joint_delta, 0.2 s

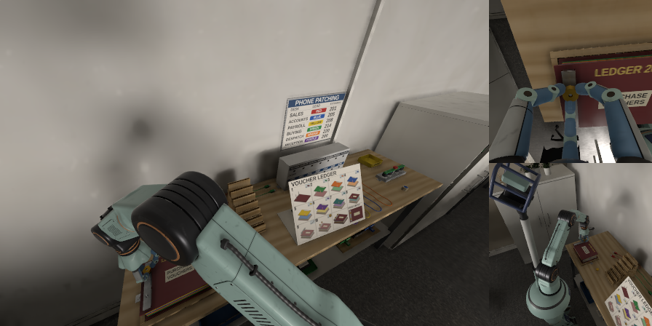R joints -42 45 83 -4 50 168, 435 389 90, -1 0 -100, -57 -82 1, 19, tips 0 -17 145, 15 9 145, -15 8 145. Torso joints 318. Base. Camera 50 174 738, 75 -33 -57, -40 -91 0

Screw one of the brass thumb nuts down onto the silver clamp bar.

R499498501500500491487t500501499i498500499m502499499 B500500500
